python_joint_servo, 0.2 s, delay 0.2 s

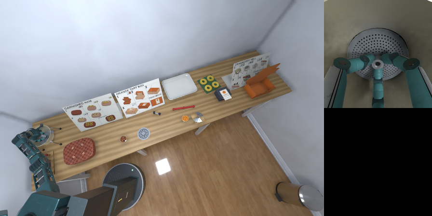R joints 32 62 40 -15 -65 -156, 617 -365 95, 0 0 -100, -59 81 0, 15, tips 0 -16 152, 13 8 152, -14 8 152. Torso joints 675. Base. Camera -498 -305 1293, 9 -39 -92, -99 -17 -2
arm.servo_j([0.557, 1.089, 0.703, -0.264, -1.142, -2.731])
arm.gripper.move(0.015)
arm.move_thumb(0.000, -0.016, 0.152)
arm.move_index(0.013, 0.008, 0.152)
arm.move_middle(-0.014, 0.008, 0.152)
torso.move(0.675)
base.move(0.000, 0.000, 0.000)

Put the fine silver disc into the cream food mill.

arm.servo_j([0.557, 1.088, 0.701, -0.266, -1.137, -2.730])
arm.gripper.move(0.021)
arm.move_thumb(0.000, -0.020, 0.152)
arm.move_index(0.016, 0.009, 0.153)
arm.move_middle(-0.016, 0.010, 0.152)
base.move(0.000, 0.000, 0.001)
